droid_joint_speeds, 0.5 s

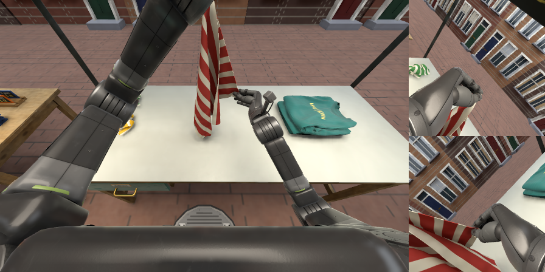R joints 16 23 -22 121 -7 -50 116, 541 -134 1091, 70 69 -17, 70 -71 0, 0, tips 15 41 125, 20 51 126, 2 48 125, -13 47 122, -28 49 109. L joints 81 5 -45 103 0 -100 130, 564 -3 1400, 81 -56 -17, -57 -82 0, 0, tips 12 -40 125, 21 -49 125, 5 -51 127, -13 -48 122, -27 -49 110. Torso joints 364. Base. Head 0 54. Camera 67 -1 1446, 58 0 -81, 0 -100 0

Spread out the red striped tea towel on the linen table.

[0.00, 0.00, 0.00, 0.00, 0.00, 0.00, 0.00, 1.00, 0.000, 0.000, 0.000, 0.000, 0.000, 0.000, 0.000, 0.000, 0.000, 0.000, 0.000, 0.000, 0.000, 0.000, 0.000, 0.00, 0.00, 0.00, 0.00, 0.00, 0.00, 0.00, 1.00, 0.000, 0.000, 0.000, 0.000, 0.000, 0.000, 0.000, 0.000, 0.000, 0.000, 0.000, 0.000, 0.000, 0.000, 0.000, 0.000, 0.000, 0.000, 0.000, 0.00, 0.00]
